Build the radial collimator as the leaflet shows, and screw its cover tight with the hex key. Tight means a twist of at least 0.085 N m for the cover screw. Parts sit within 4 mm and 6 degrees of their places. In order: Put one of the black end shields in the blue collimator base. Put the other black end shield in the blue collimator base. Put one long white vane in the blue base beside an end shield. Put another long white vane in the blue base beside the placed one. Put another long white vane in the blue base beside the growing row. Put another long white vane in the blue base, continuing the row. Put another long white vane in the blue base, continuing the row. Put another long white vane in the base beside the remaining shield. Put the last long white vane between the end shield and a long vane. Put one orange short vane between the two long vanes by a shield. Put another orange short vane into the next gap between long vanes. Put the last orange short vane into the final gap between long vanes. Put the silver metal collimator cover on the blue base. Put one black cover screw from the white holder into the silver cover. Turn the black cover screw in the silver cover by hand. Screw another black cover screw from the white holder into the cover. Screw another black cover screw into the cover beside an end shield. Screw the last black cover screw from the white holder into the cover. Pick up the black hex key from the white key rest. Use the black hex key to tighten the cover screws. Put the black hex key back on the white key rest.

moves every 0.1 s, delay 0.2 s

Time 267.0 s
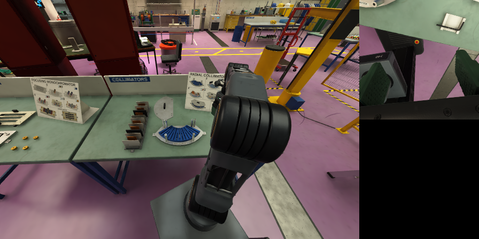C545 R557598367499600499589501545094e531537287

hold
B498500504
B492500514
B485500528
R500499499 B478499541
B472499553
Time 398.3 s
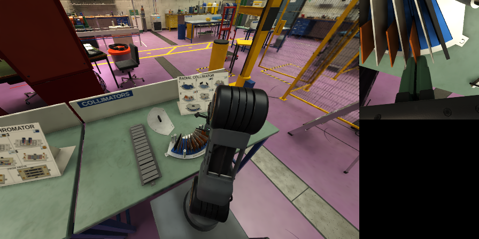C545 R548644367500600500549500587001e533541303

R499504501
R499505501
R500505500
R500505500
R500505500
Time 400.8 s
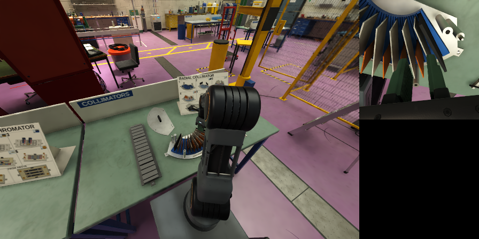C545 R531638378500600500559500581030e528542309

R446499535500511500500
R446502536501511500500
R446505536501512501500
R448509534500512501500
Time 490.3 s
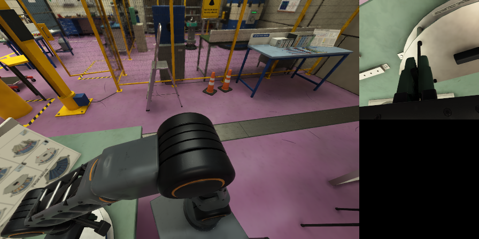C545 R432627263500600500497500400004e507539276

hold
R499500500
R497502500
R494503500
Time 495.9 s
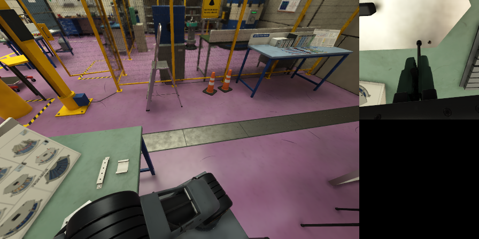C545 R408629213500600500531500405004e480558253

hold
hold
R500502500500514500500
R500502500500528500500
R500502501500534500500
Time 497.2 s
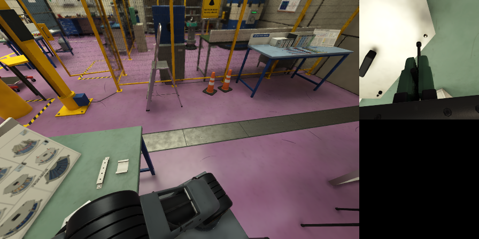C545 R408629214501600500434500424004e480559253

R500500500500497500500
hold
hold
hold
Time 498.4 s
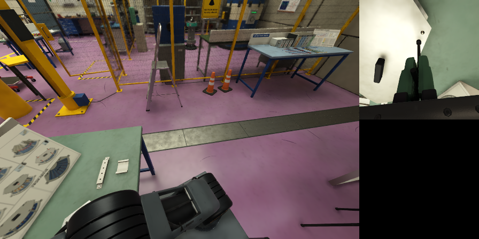C545 R409626214501600500427500432004e481558254

R537497507500459500500
R547499510500452500500
R549499511500449500500
R545499510501453500500
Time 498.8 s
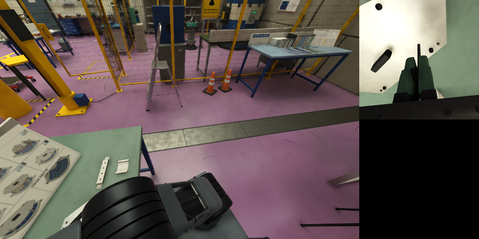C545 R422625217500600500476500403004e492549258

R539500508501460500500
R526505505500473499500
R513509503500486499500
R504507501500494500500
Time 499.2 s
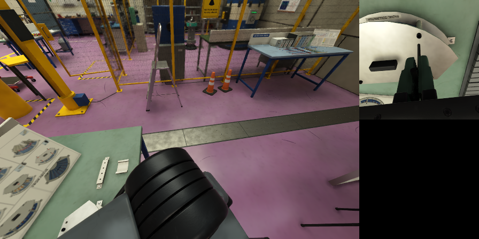C545 R439625220500600500533500406004e503542263

hold
hold
hold
R497502499
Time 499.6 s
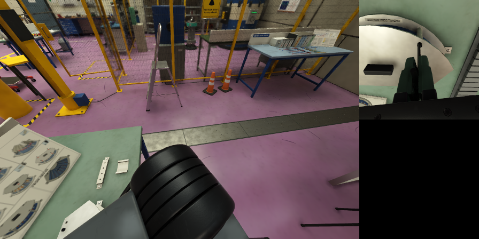C545 R440627220500600500539500408004e504542263

R495504498
R496505499
R498504500
R500503500
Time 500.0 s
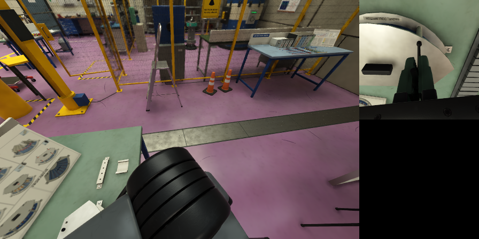C545 R439629220500600500538500408004e503543262

R500503500
R500503500
hold
hold
R500502500500514500500
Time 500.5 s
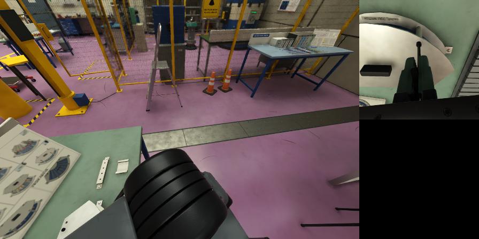C545 R438629220500600500538500408004e502543262

R500502501500528500500
R500502501500533500500
R500502501500534500500
R500502501500535500500
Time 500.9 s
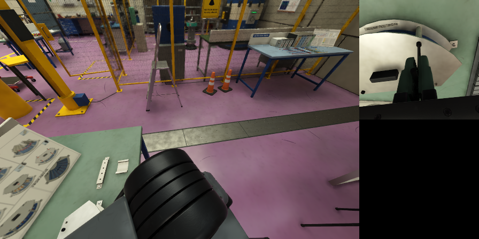C545 R438629220500600500507500400004e502543262

R500502501500535500500
R500502501500534500500
R500501501500534500500
R500500501500534500500
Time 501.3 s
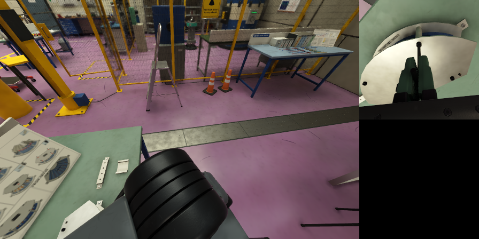C545 R439630220500600500457500410004e502543262

R500500501500532500500
R500500500500493500500
hold
hold
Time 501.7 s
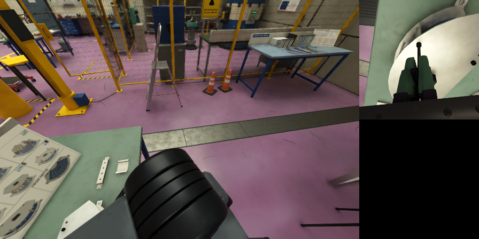C545 R439630220500600500435499424004e502543262

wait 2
R500497500
R500495500
R500493500
R500491500
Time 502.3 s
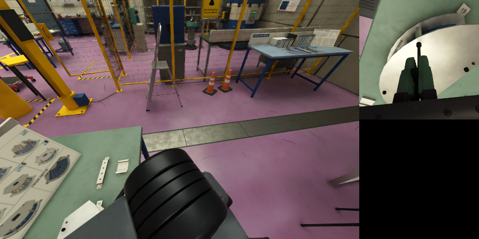C545 R439630220500600500440500420004e503543262

R500487500500498500500
R499482502500495500500
R492483509500492500500
R483487517500490500500
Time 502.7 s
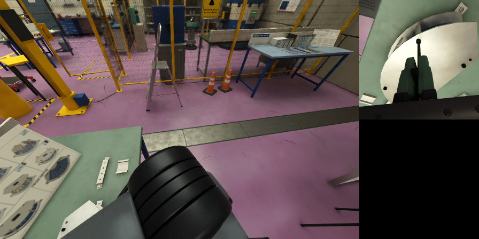C545 R439624220500600500442500418004e504542264

R474494527501488500500
R468499534501486500500
R466500537500485500500
R465500537500485500500
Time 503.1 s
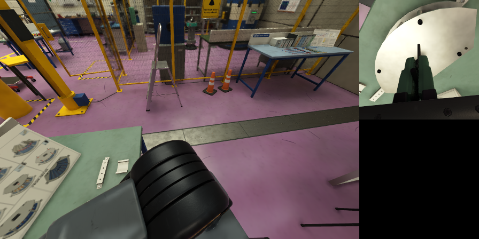C545 R430620229500600500456500410004e500543266

R465500537501485500500
R465501537501485500500
R466501537501485501500
R468501534500486501500
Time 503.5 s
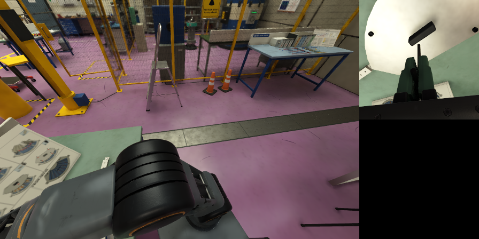C545 R414620245501600500478500402004e491547269

R477506525500490500500
R486512514501494500500
R495515506
R499515502500499501500
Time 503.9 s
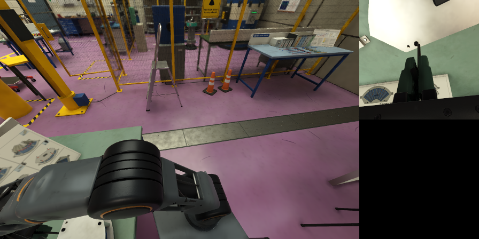C545 R403622257501600500496500400004e483551271

R500511500
hold
hold
R501499500
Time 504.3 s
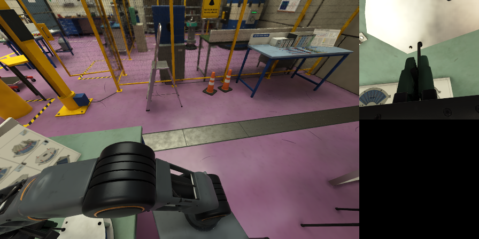C545 R402627258500600500498500400004e481552272

R500500500
R497502500
R494503501
R496503501
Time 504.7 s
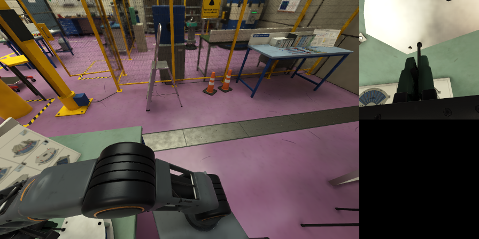C545 R401628258500600500497500400004e481553271

R499503500
R500504500
R500504500
hold
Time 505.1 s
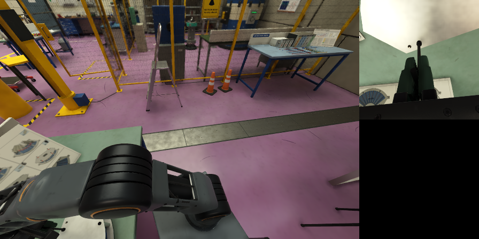C545 R400629258500600500497500400004e480554271

hold
R499502500500515500500
R499502501500529500500
R500502501500533500500
R500502501500534501500
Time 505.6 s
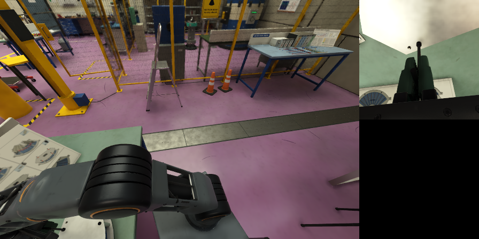C545 R400629258500600500483500401004e479554271

R500502500500534501500
R500502500500534500500
R500501500500534500500
R500500500500534500500
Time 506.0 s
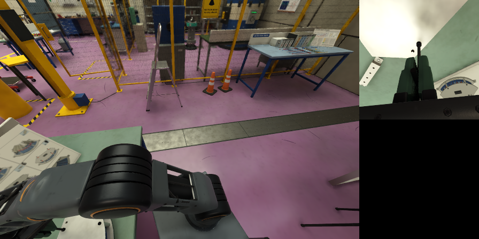C545 R400629259500600500438500422004e479554271

R500499500499534500500
R500500500500500500500
hold
hold
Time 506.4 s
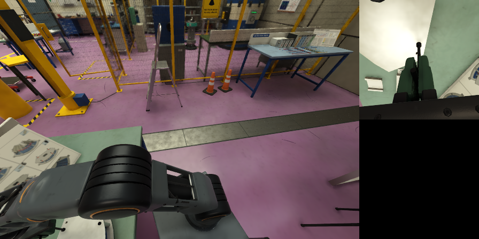C545 R400630259500600500410500457004e480554271

hold
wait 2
R500497500
R500495500
R500494500
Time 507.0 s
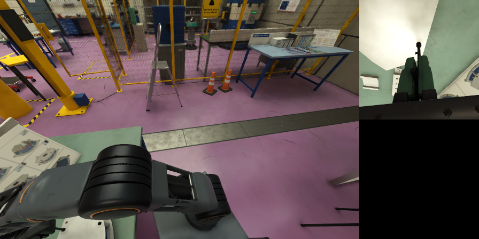C545 R400629259500600501416500446004e480554271

R500494500500502500500
R500492501500509500500
R500490505500519500500
R500491520500531500500
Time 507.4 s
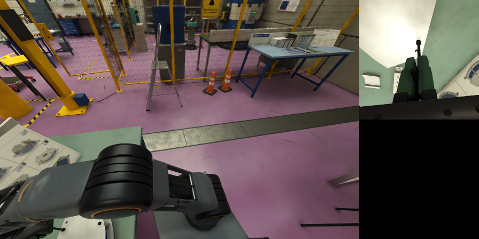C545 R400627259500600501413500451004e480553271

R500494536500540500500
R499498548499544500500
R499501553500545500500
R499503555500546500500
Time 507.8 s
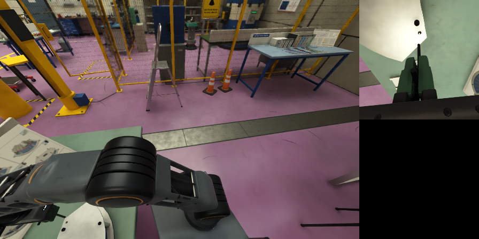C545 R400624272500600500400500504004e481552277

R499503554500547501500
R499502554500547501500
R500502553500546500500
R500506549500544500500
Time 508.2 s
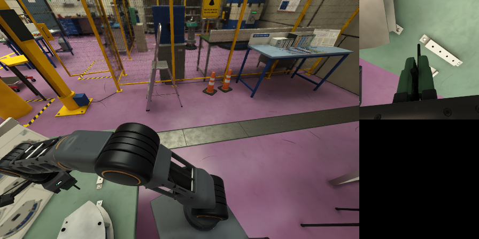C545 R399625296500600500426500568004e480553285

R499512542500540500500
R499517533501530500500
R500522525501520500500
R500526518500514500500
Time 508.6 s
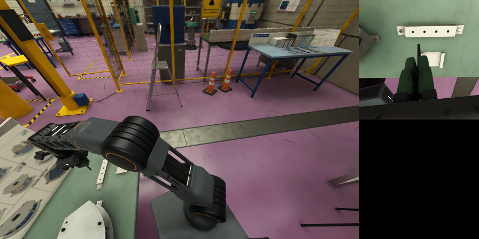C545 R398630314500600500476500597004e477557293

R500529514500511500500
R500528511500509500500
R500523508500507501500
R500513504
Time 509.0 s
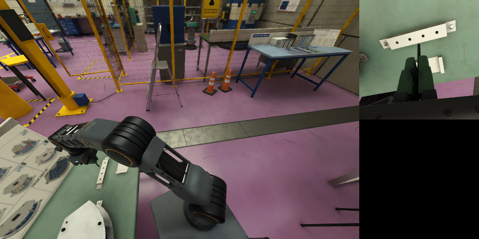C545 R398642321501600500494500600004e473562297

R500504501500501500500
hold
hold
R500500500
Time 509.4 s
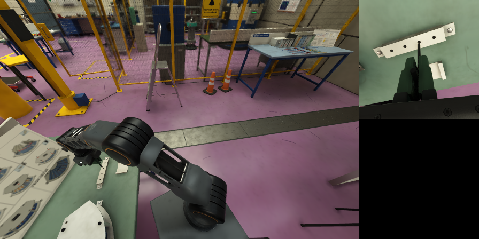C545 R398645322500600500497500600004e472563298

R501502500
R501504500
R501505500
R500505500500500499500
R500505500
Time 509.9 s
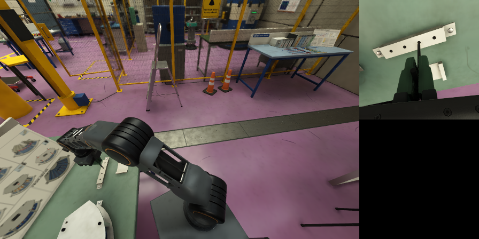C545 R398647322500600500497500600004e472563298

R500505500
R501505500
R501504500
R500504500
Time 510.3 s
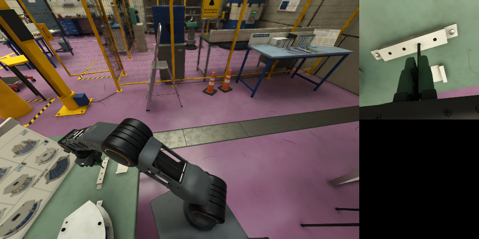C545 R398649322501600500497500600004e471564298

R500505500
R500505500
R500505500
R500505500
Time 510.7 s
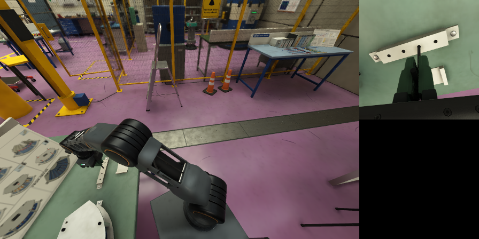C545 R398651322501600500497500600004e471565298

R500504500
R501502500
R501502500
hold
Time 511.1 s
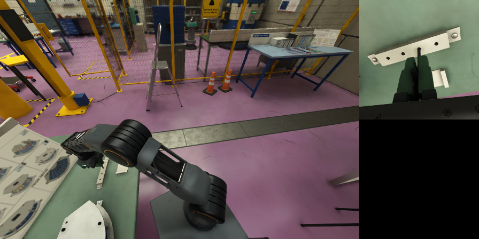C545 R398652322501600500497500600004e470565298

R500502500500500499500
R500500500
R500500500500500500500
hold
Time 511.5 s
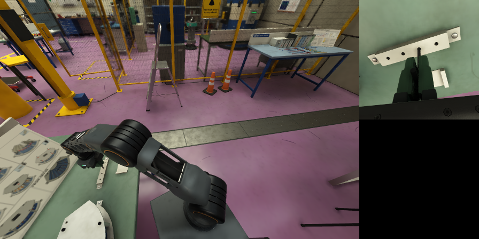C545 R398652322501600500497500600004e470566298

hold
hold
hold
R501500500500500500510
R501500500500500500509
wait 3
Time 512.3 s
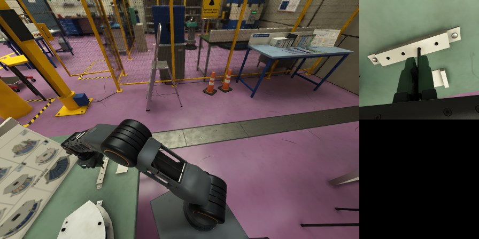C545 R398652322501600500497500600004e470565298

hold
R500500500501504502517
R501501499502511507500
R502501498503518512500
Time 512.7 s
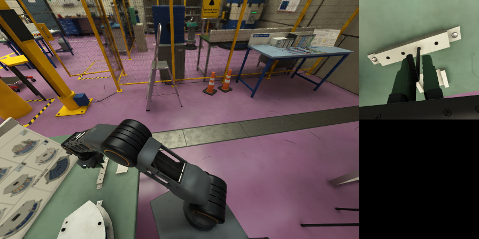C545 R399652322500600500499500600013e471565298

R502501497505525516500
R501501497506529519500
R501501497506530520500
R501501498505531517500
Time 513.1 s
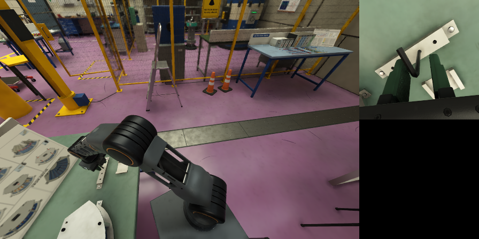C545 R399653321479597511534496594030e477558295

R500501498505532510500
R499501499504533505500
R498501500504535503500
R498500500504537503500
